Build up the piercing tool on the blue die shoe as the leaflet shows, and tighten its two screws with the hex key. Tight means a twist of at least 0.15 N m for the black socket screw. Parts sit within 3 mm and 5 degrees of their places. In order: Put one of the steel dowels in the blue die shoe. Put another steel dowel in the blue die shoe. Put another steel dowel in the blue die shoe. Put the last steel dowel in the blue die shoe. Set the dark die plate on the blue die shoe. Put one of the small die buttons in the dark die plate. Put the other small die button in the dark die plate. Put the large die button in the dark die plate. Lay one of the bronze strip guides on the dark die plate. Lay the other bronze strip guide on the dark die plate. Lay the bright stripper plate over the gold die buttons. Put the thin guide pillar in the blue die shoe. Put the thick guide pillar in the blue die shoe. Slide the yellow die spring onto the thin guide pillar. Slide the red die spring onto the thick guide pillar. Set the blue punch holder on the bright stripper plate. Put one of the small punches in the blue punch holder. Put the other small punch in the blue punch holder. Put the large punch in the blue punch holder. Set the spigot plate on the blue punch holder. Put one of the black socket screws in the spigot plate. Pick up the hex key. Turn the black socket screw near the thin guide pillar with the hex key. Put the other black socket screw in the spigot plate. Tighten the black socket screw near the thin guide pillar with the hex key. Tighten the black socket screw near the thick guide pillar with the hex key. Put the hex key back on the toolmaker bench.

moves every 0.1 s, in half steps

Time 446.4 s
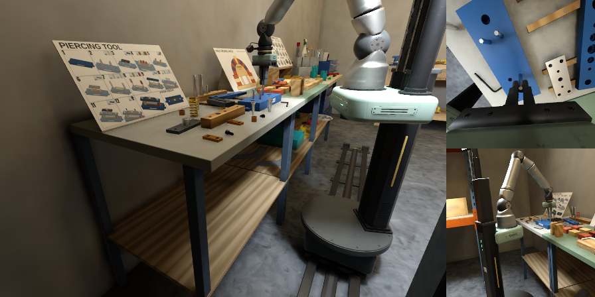C522 R551532521500600500436500577009e606407493

hold
hold
R500516500
R500530500
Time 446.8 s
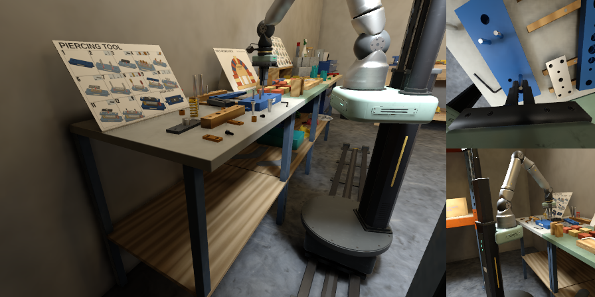C522 R551533521500600500437500577009e605408493

R500530500
R500522500
hold
hold
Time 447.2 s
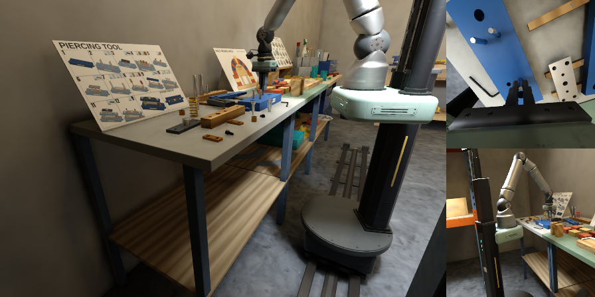C522 R551538521500600500437500577009e602409494

hold
R500502500500500500523
hold
hold
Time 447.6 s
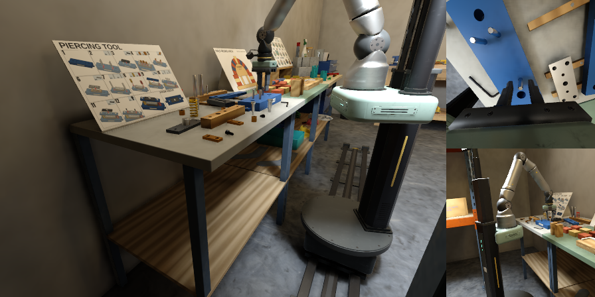C522 R551538521500600500437500577032e601410494

hold
R500488500
R500468500
R487452508
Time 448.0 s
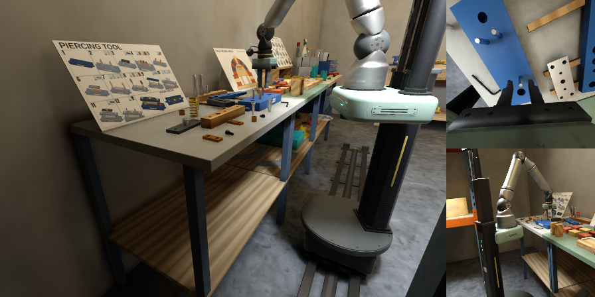C522 R550534521500600500437500577032e604408493

R460446522498502502500e505496495
R429456535497502504500
R408474544497502506500
R397488550495502507500
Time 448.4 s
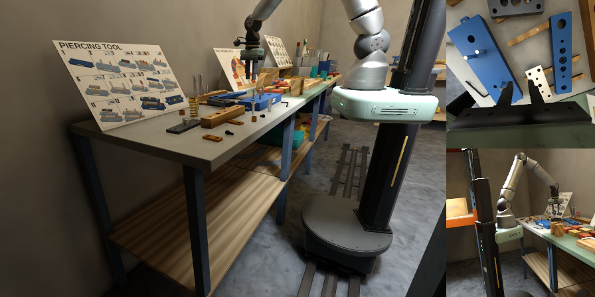C522 R534525529497600498438500578032e600410495

R394494553495502507500
R394494553495502507500
R394494551495502507500
R394494551495502507500
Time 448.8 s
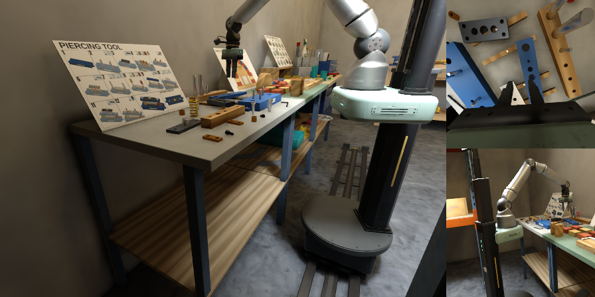C522 R513524539493600494439500579032e586422503

R392494551497502508500
R394496553497502508500
R394502551495502507500
R412512544495502507500
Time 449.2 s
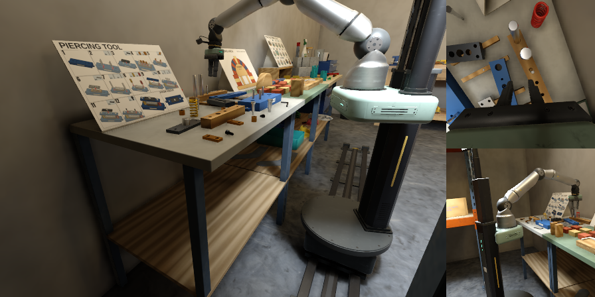C522 R487524552488599490440501580032e572440514

R441524529
R469520515
R487512506
R498502502500502502500
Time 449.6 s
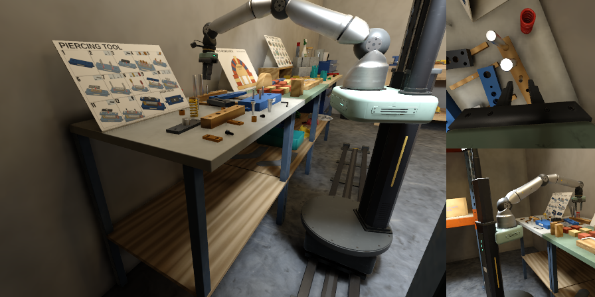C522 R481527555487599490440500580032e567452519

hold
R500500500
hold
hold
hold
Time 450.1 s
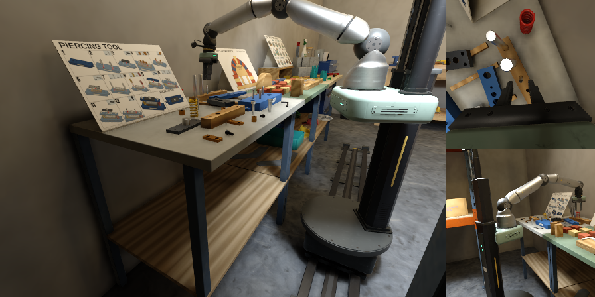C522 R481527555486598490441500581032e567452518

R500516500
R500532500
R500542500
R500542500
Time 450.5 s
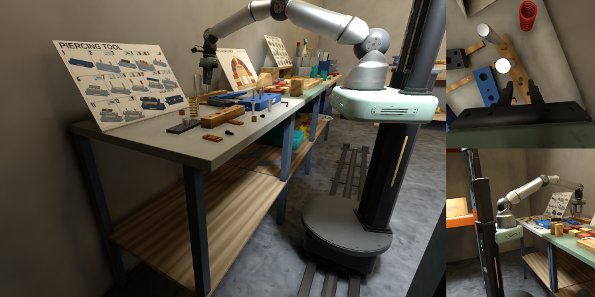C522 R481534555486598490441500581032e566454519

R500534500
R500522500
R500510500
hold
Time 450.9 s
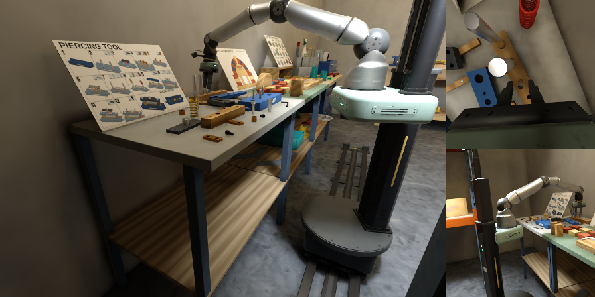C522 R481538555486598490441500581032e565456519

hold
hold
R500500500500500500468
hold
hold
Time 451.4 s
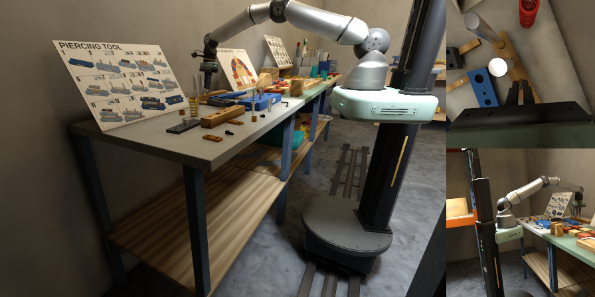C522 R481538555486598490441500581009e565456519

hold
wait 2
R500476500500500500504
R502452500
R515440492e515456482
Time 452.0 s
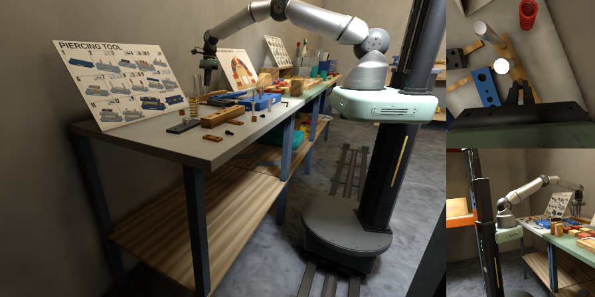C522 R481535555486598490441500581009e566453519

R533440483
R562440468
R590448456
R602450446
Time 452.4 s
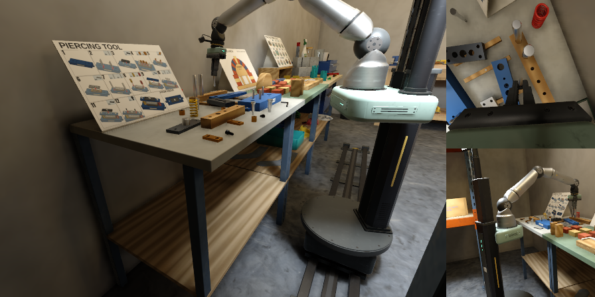C522 R494521549485598490441500581009e577433512

R602452446
R602452448
R602452448
R602456448
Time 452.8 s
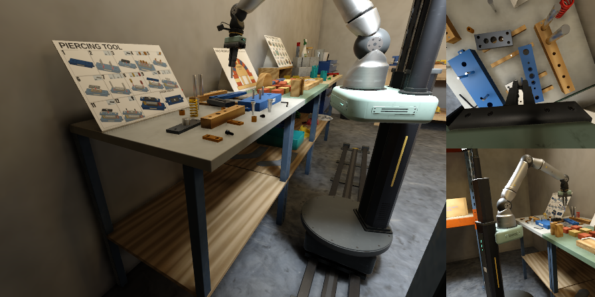C522 R517510537485598490441499581009e597413502

R602460448
R606470445
R606486445
R602516448
